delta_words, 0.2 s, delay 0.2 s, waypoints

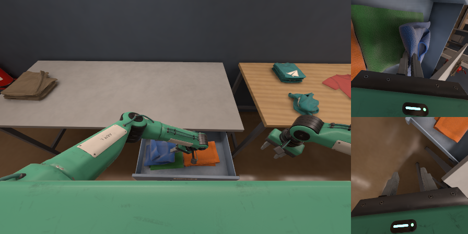R 437 590 224, 0 100 -1, -71 1 70, 50. L -17 790 304, -73 69 1, -69 -73 2, 8. Base. Head 0 54. Camera 1540, 0 81 58, 100 0 0

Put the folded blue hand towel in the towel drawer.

R left 1 L right 30 down 26 tipaway 0 close 3 B500499500
